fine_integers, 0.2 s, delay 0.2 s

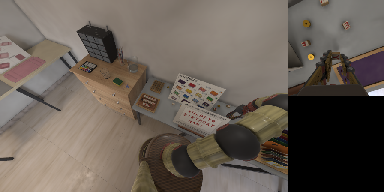R 416 -570 86, -2 1 -100, -63 -77 0, 25. Base. Camera 42 190 961, 50 6 -86, 12 -99 0
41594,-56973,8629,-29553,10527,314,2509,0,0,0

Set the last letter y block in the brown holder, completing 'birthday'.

44497,-45895,11190,-30598,6734,654,1964,-5,0,-3
